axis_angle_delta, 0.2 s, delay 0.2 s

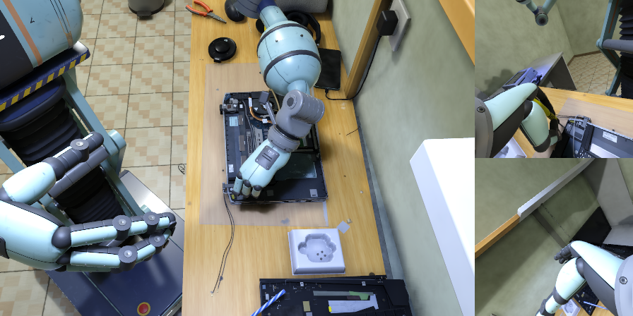R 506 -37 492, 7 94 -32, 99 -10 -8, 96, tips 15 -12 123, 21 106 124, 4 106 125, -13 107 122. L 451 219 75, -12 -9 -99, -9 99 -8, 0, tips 18 -34 106, 19 -56 108, 7 -44 67, -10 -40 59. Camera 707 -103 814, -36 41 -84, 74 67 1

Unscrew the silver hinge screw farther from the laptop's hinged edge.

right position: 0.0 0.0 0.0
left position: -0.6 -0.5 -0.3; rotation: 0.39 -0.32 0.86 16.4; gripper: 0.0; thumb: 0.0 -0.6 -0.2; index: 0.1 0.6 -0.3; middle: 0.0 0.0 -0.3; ring: 0.0 -0.1 -0.3
